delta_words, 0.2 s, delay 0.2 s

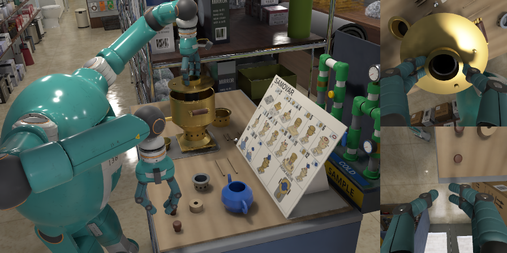R -113 585 703, 0 100 0, 97 0 23, 18, tips 0 -18 146, 12 17 147, -12 17 147. L -27 445 1226, 0 100 1, -33 1 -95, 59, tips 0 40 145, 12 -37 147, -12 -37 147. Base. Camera 727, -3 46 89, 100 7 0

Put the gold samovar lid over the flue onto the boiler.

R right 0 close 1i500500500m500500500 L down 11 tipaway 0 close 15t500477495i500519497m500519497
